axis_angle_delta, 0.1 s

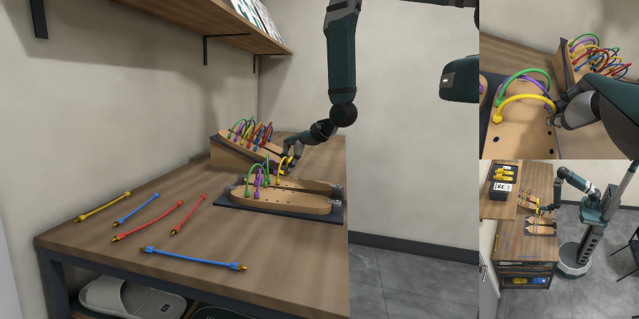R 524 -19 60, 23 22 -95, 90 -41 13, 1, tips 15 35 126, 25 49 125, 7 54 127. Base. Camera 219 822 307, 48 -84 -25, -87 -50 1

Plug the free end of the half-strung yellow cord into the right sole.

position: 0.0 0.1 0.3; rotation: 0.59 0.38 0.71 0.2; gripper: 0.0; thumb: 0.2 2.3 -0.8; index: -0.3 -0.8 -0.3; middle: -0.2 -1.1 -0.6
base: 0.0 0.0 0.0
